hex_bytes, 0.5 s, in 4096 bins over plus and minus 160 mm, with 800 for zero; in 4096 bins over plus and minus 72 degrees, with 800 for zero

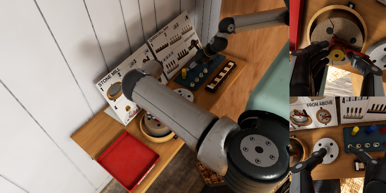R 153 800 908, -43 82 38, 66 0 75, 49, tips 0 -34 145, 23 103 129, 0 32 147, -23 103 129. L -53 908 689, 0 100 0, 39 0 92, 40, tips 0 30 145, 23 -28 146, 0 -28 146, -23 -27 146. Base. Camera 1038, -10 74 66, 99 13 0

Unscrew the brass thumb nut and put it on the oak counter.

8008008008008008009C38008008008008008008008008008008008007F27EF8018027FFE91AFA800800800800800800800800800800800800800800800
